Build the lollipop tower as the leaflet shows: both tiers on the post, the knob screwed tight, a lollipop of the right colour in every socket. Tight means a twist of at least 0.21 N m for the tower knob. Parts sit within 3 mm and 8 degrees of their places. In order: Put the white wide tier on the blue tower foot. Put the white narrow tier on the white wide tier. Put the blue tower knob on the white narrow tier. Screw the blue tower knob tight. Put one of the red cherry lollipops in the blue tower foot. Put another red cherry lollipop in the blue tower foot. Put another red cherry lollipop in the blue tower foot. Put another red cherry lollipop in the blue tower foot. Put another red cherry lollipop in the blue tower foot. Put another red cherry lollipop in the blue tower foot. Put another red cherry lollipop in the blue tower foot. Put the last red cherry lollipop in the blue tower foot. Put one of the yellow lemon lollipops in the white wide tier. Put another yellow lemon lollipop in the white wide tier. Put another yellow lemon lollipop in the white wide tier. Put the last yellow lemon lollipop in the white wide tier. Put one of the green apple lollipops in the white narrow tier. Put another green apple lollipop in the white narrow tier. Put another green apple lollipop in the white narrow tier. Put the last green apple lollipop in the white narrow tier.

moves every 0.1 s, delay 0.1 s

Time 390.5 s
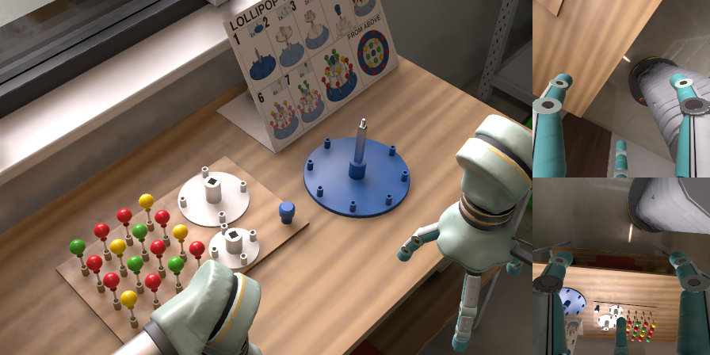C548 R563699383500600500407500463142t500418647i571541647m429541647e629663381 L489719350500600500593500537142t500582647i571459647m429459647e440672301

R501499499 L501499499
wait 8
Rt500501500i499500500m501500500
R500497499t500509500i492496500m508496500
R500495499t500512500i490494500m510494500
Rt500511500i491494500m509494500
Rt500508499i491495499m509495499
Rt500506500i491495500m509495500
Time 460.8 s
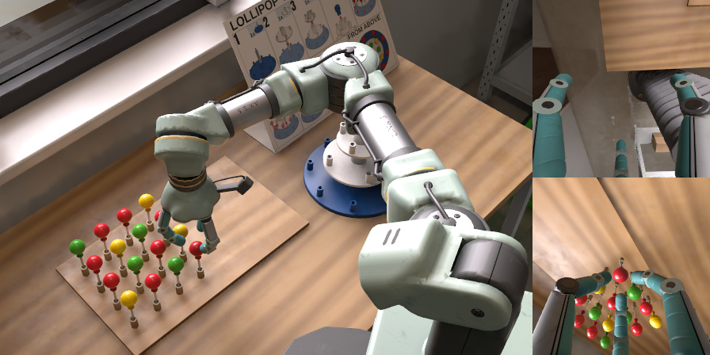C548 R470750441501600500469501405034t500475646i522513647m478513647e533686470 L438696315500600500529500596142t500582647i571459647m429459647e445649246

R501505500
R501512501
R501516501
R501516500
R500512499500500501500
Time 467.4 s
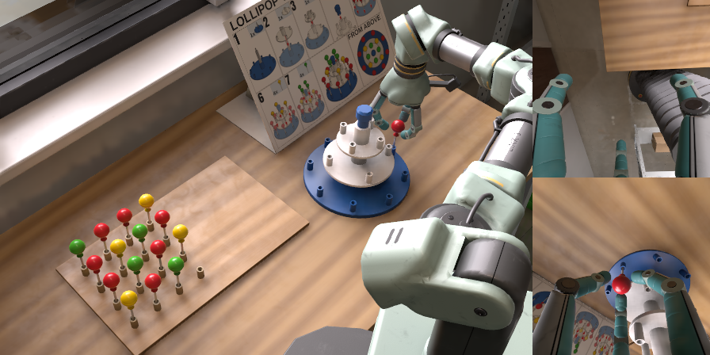C548 R565757519500600504447503415034t500474647i522512646m478512646e605687459 L438696315500600500529500596142t500582647i571459647m429459647e445649246

R491440494e495484505
R481436489
R471441483
R458454477
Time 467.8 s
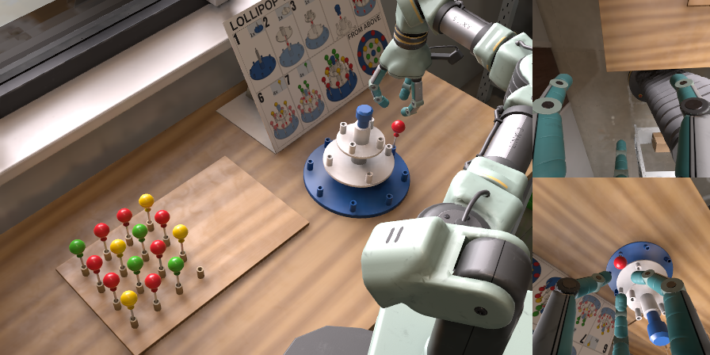C548 R562739518499600501447500415033t500475647i521512646m478512646e604683460 L438696315500600500529500596142t500582647i571459647m429459647e445649246

R448468472499501499500
R441483470499502500500
R439495468499503500500
R439505468500503500500
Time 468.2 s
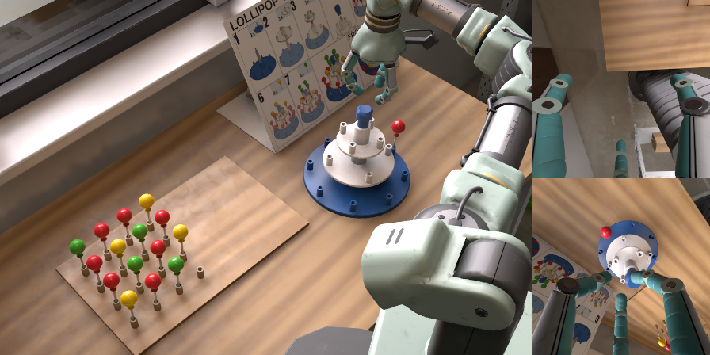C548 R546726509500600500446500416033t500475647i521512646m478512646e599679463 L438696315500600500529500596142t500582647i571459647m429459647e445649246

R439510467500503500500
R439512467500503501500
R439512467500503501500
R439512468500503501500
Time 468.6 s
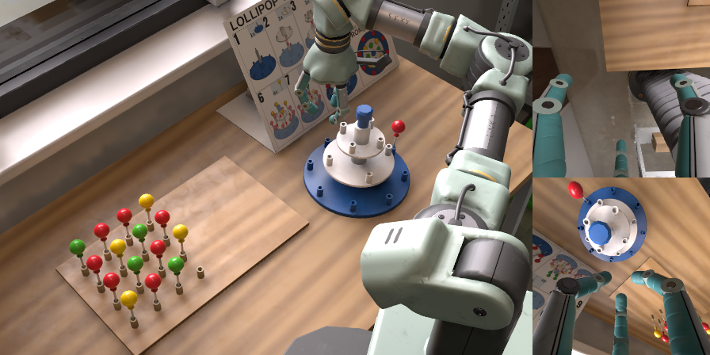C548 R524729498500600500443501418033t500475647i521512646m478512646e588680468 L438696315500600500529500596142t500582647i571459647m429459647e445649246

R439513468500503500500
R439513468500503500500
R439513467499503500500e446500509 Le499501501
R440512468500503501500
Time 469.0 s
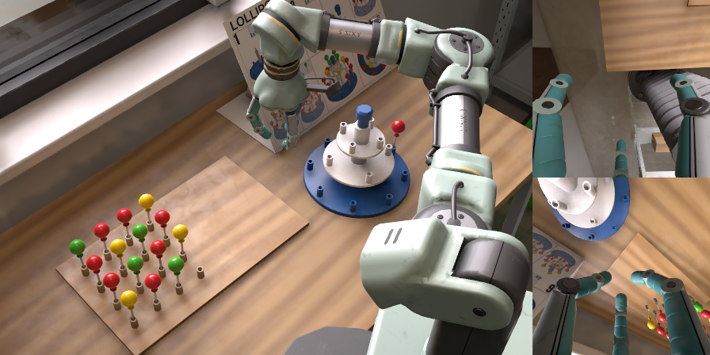C548 R503734486501600500440501420033t500475647i521512646m478512646e572681472 L438696315500600500529500596142t500582647i571459647m429459647e445649246

R440511468500503501500
R440512468
R439513468500502501500
R439514468500503501500
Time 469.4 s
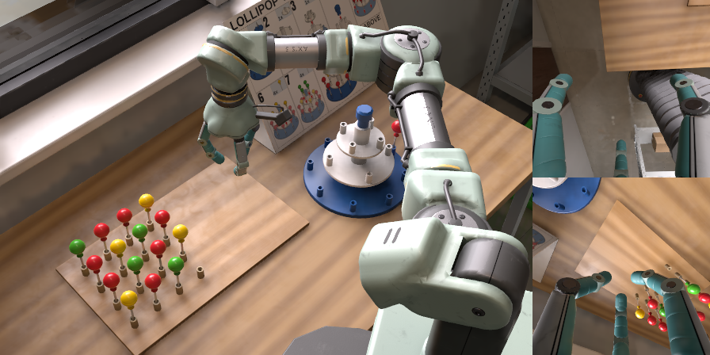C548 R482739475501600500437500422033t500475647i521512646m478512646e553681473 L438696315500600500529500596142t500582647i571459647m429459647e445649246

R440515468
R444516470
R452516474500501500500
R468514482
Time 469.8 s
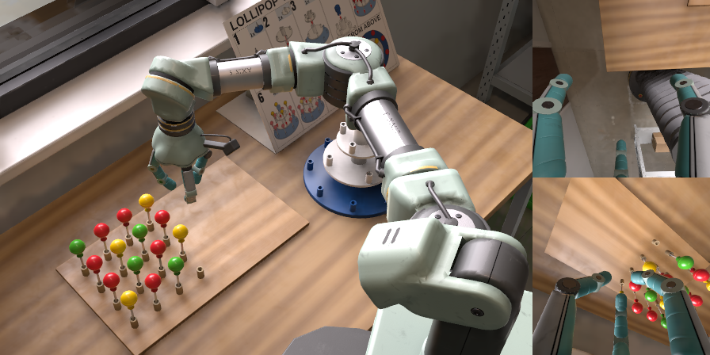C548 R461745463500600500435500424033t500475647i521512646m478512646e532684470 L438696315500600500529500596142t500582647i571459647m429459647e445649246

R483511490
R495507496
hold
hold
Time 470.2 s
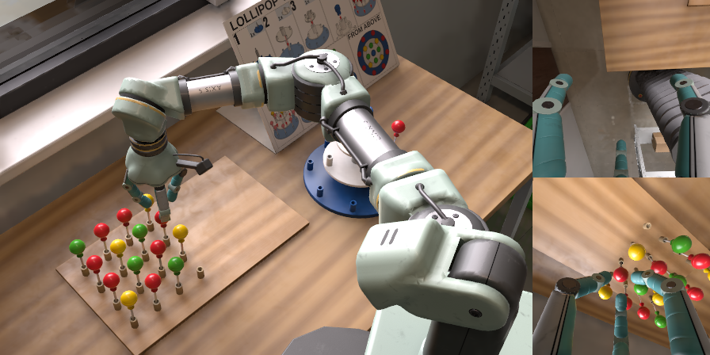C548 R452750458501600500435500424033t500475647i521512646m478512646e523687467 L438696314500600500529500596142t500582647i571459647m429459647e445649246

hold
hold
R500506499
R500513500
R501517500
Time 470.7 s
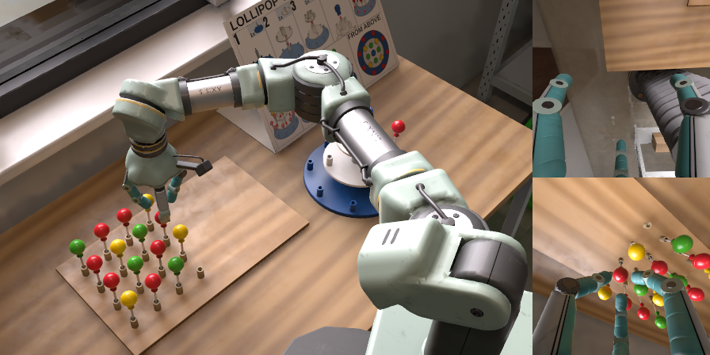C548 R452750459500600500435500424033t500475647i521512646m478512646e523687467 L438696314500600500529500596142t500582647i571459647m429459647e445649246

R501516500
R501512499
R501508499t500504500i497498500m503498500
R501504499t500505500i496498500m504498500
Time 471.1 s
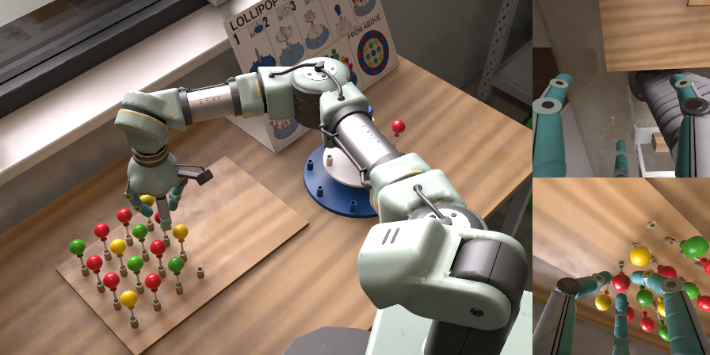C548 R452757459500600500435500424033t500475647i521512646m478512646e522691466 L438696315500600500529500596142t500582647i571459647m429459647e445649246

R501502499t500505500
Rt500505500i496498500m504498500
Rt500504500i496498500m504498500
Rt500501500i500499500m500499500
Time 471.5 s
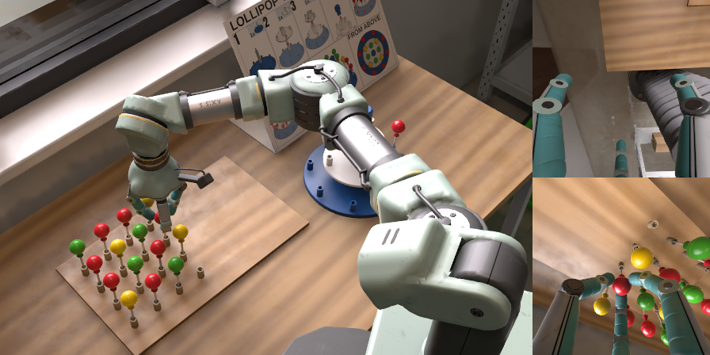C548 R452758459500600500435500424024t500481647i518510646m482511646e522692466 L438696315500600500529500596142t500582647i571459647m429459647e445649246

Rt500503498i496497498m504497498
Rt500506497i492495496m508495496
Rt500509496i489494495m511494495
Ri490494495
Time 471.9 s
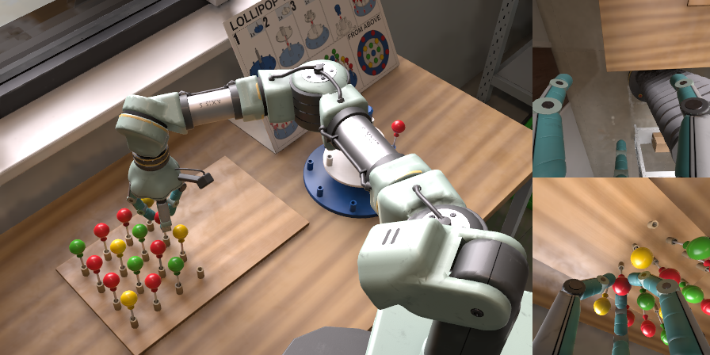C548 R452758459500600500435500424022t500482646i517510646m483510646e522692466 L438696315500600500529500596142t500582647i571459647m429459647e445649246

R501491499m510495495
R501478499
R506463500
R515453502
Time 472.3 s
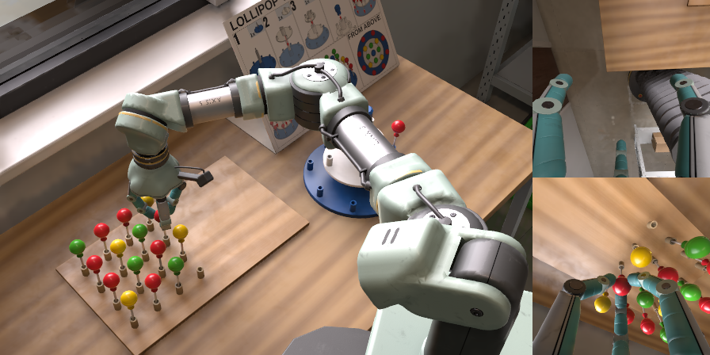C548 R452756459500600500435500424021t500483646i516509646m483509646e522690466 L438696315500600500529500596142t500582647i571459647m429459647e445649246

R529452505500499501500
R545458509500497500500
R558469512500495500500
R565480514500491500500
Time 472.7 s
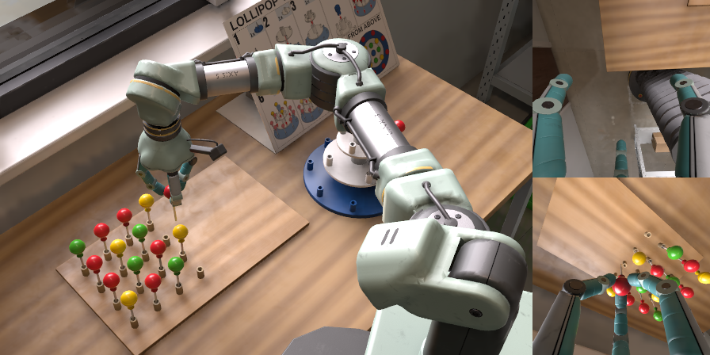C548 R460741461499600500436500423020t500483646i516509646m483509646e531683470 L438696314500600500529500596142t500582647i571459647m429459647e445649246

R568489515500489500500
R569494515500487499500
R569497515500487499500
R569498514500487499500
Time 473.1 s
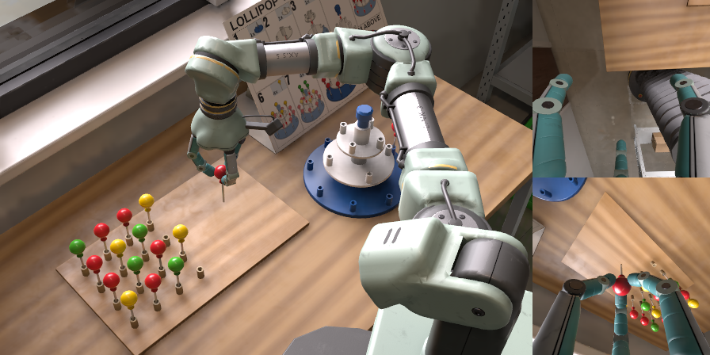C548 R483736467499600500445500416020t500483646i516509646m483509646e554680473 L438696315500600500529500596142t500582647i571459647m429459647e445649246

R569498514500487499500
R569498514500487499500
R569499515500487500500
R569499514500487500500e561502479
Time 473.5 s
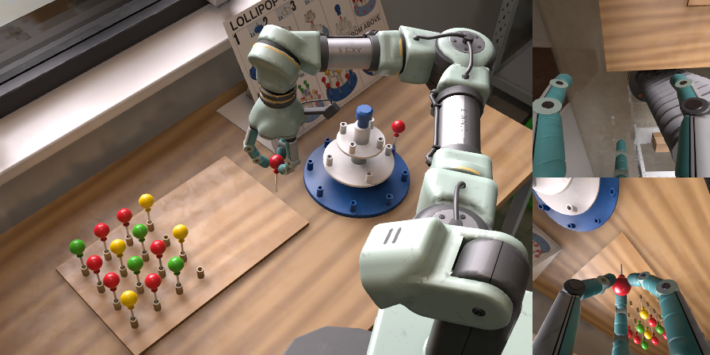C548 R507735473500600500460500409020t500483646i516509646m483509646e578680471 L438696315500600500529500596142t500582647i571459647m429459647e445649246

R569499514500487500500e558502475
R569498515500487499500e554501472
R569498517500487499500e550499470
R568498519500487499500
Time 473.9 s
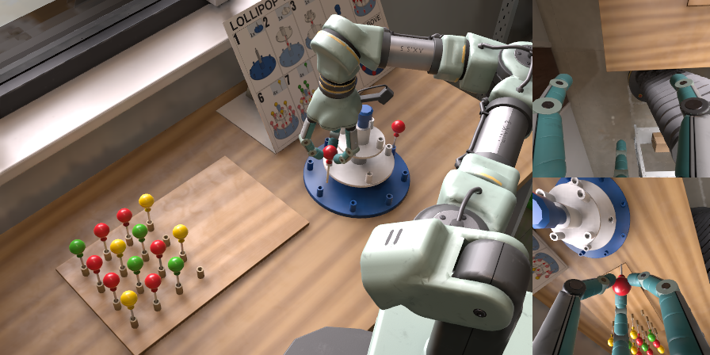C548 R531736479499600500475500403020t500483646i516509646m483509646e600681463 L438696315500600500529500596142t500582647i571459647m429459647e445649246

R566499524500487500500
R563499529501487500500
R557502534501489500500m511496495
R549509535501492499500e510498491
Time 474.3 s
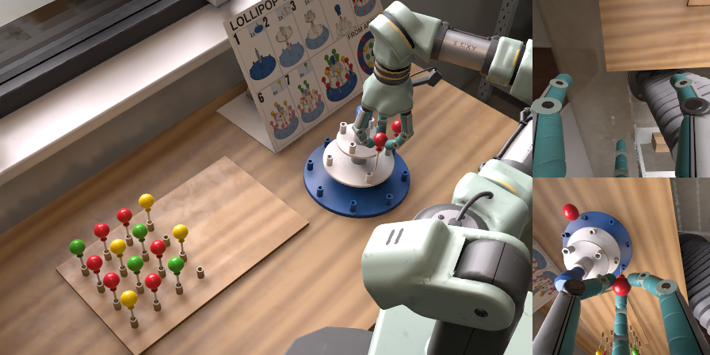C548 R554736489499600500490499401020t500483646i516509646m483509646e615679453 L438696315500600500529500596142t500582647i571459647m429459647e445649246

R537521530500495499500
R525534521
R514536511
R507527504
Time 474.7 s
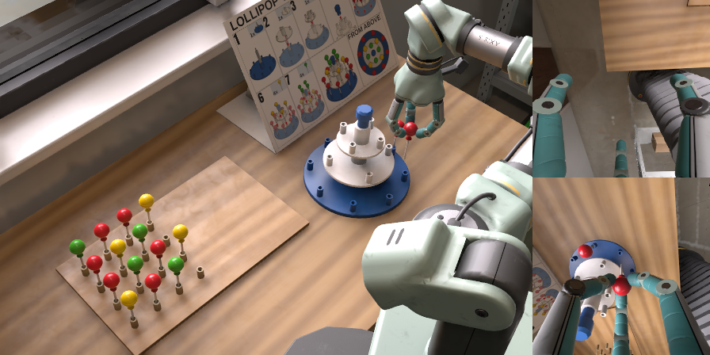C548 R568742500500600499498499400020t500483646i516509646m484510646e618679450 L438696315500600500529500596142t500582647i571459647m429459647e445649246

R503513501
R501504499
R500500498501500500500
hold
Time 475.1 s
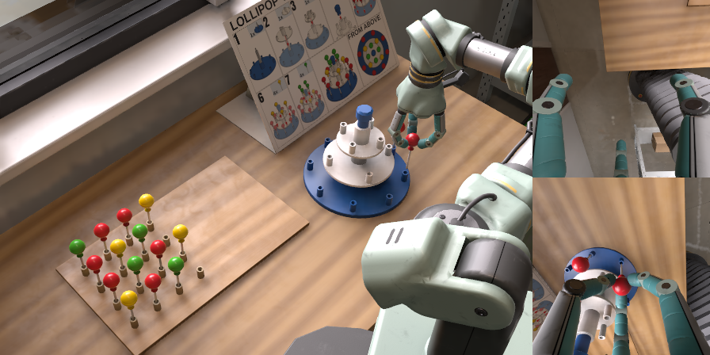C548 R569750502500600499498499400020t500483646i516509646m484510646e617682450 L438696315500600500529500596142t500582647i571459647m429459647e445649246

R500499499
hold
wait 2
R501501499500500501500
R502505499499500501500
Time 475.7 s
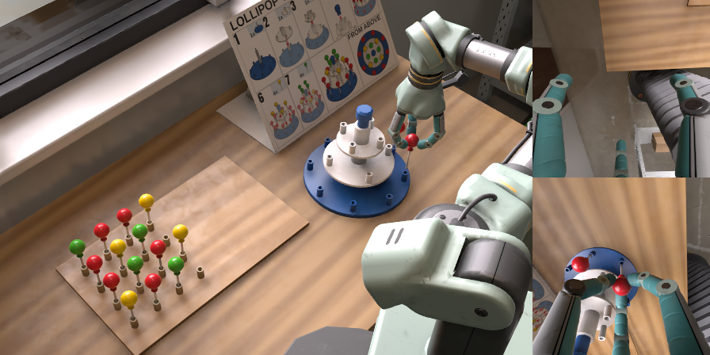C548 R569750501500600500498500400020t500483646i516509646m484510646e617682450 L438696315500600500529500596142t500582647i571459647m429459647e445649246

R503510499
R502514498e499510500
R501515499e499511500
R501514499t500505498i493495497m508496497e498510501
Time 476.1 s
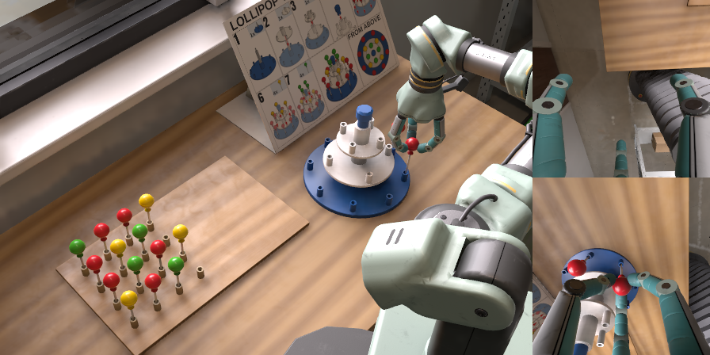C548 R570754501499600499498499400020t500483646i516509646m484510646e617683450 L438696315500600500529500596142t500582647i571459647m429459647e445649246

R502510499t500502499i498498499m503499499e498504502
Rt500499500i501500500m499500500
Rt500498500i502501500m498501500
R500498499t500497500i502502500m497502500
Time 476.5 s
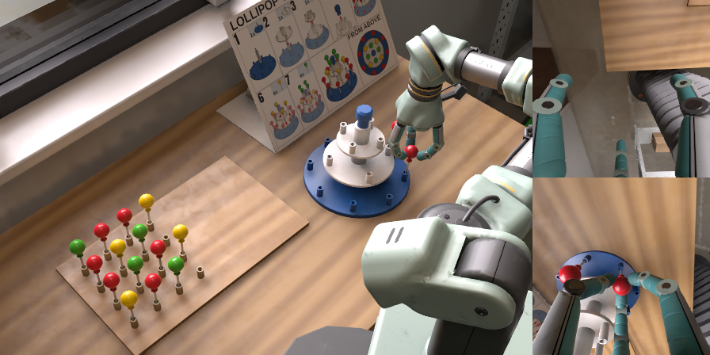C548 R570758502499600499498499400022t500482646i517510647m483510646e617686451 L438696315500600500529500596142t500582647i571459647m429459647e445650246

Rt500496500i503502500m496502500
Rt500494500i504502500m496502500
hold
R500496498i502501500
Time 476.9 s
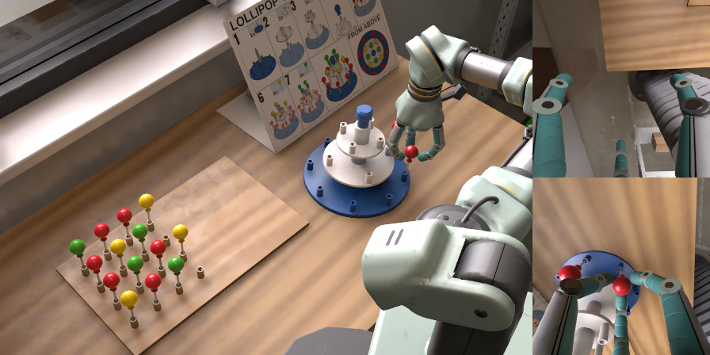C548 R570758502499600499498499400031t500477647i520512647m479512646e617686451 L438696315500600500529500596142t500582647i571459647m429459647e445649246

R500484498501500500500
R500470498t500501500i499500500
R498452496i499500500m501500500
R494441493e501479499
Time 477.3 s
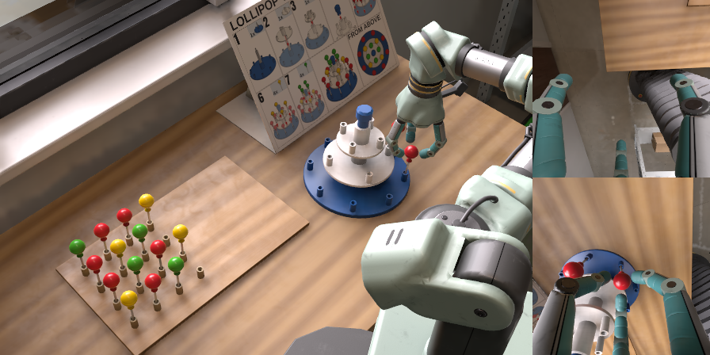C548 R570754501499600500498500400035t500475646i522513647m478513646e618684450 L438696315500600500529500596142t500582647i571459647m429459647e445649246

R486441486500499499500e499479500
R478451480500498499500e496483503
R468471471500496499500e493491506
R458487466500494500500e489499510
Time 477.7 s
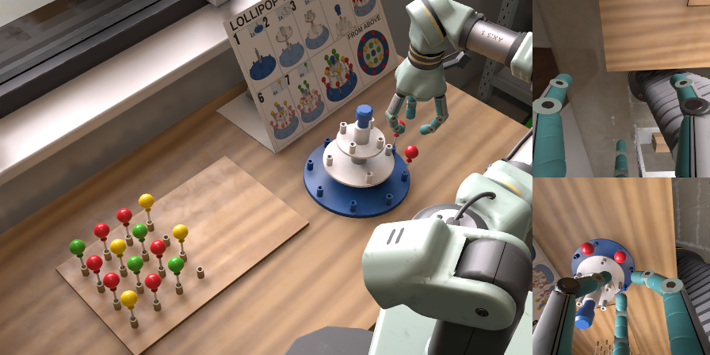C548 R566735498500600500499500400033t500476646i521512647m478513646e618677450 L438696315500600500529500596142t500582647i571459647m429459647e445649246

R448499466500491500500e480506518
R441504469499489501500
R436506474499488501500
R434507478499488500500
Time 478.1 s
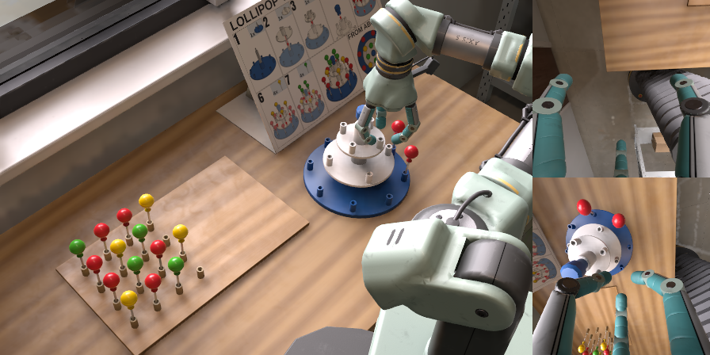C548 R549733486500600501508501400033t500476646i521513647m478513646e612677455 L438696315500600500529500596142t500582647i571459647m429459647e445649246

R433506482500488500500
R432506484500488500500
R432506486500488501500
R432506486500488501500
